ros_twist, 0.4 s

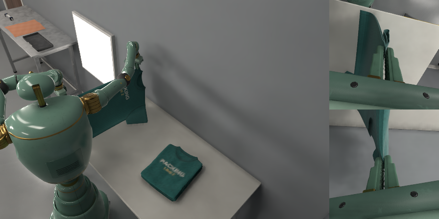R 418 -750 340, 12 -22 -97, 89 46 1, 4. L 312 -134 339, 1 0 -100, 99 17 1, 5. Base. Camera -1081 80 1496, 59 -44 -68, -56 -83 5

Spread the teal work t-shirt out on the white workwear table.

right_twist: {linear: {x: 0.000, y: -0.001, z: 0.088}, angular: {x: 0.00, y: 0.00, z: 0.00}}
right_gripper: {position: 0.006}
left_twist: {linear: {x: -0.002, y: 0.000, z: 0.087}, angular: {x: 0.00, y: 0.00, z: 0.00}}
left_gripper: {position: 0.006}
cmd_vel: {linear: {x: 0.000, y: 0.000}, angular: {z: 0.000}}
